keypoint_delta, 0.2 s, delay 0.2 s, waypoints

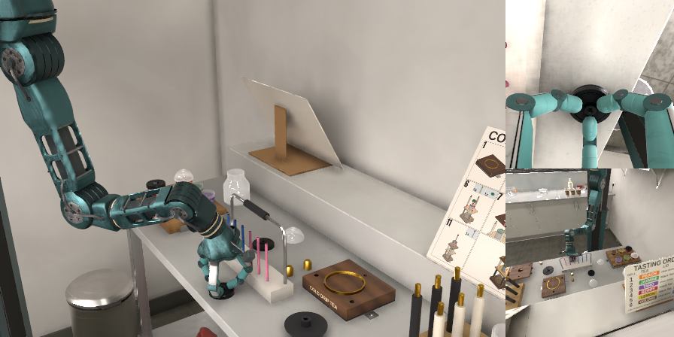R -92 729 1124, 0 100 0, -96 0 -28, 22, tips 0 -19 136, 17 10 137, -17 10 136. Base. Camera 736, -1 36 93, 100 3 0

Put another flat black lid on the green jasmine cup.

R500500500491500497508500502t500505500i495497500m504498500 B500500500
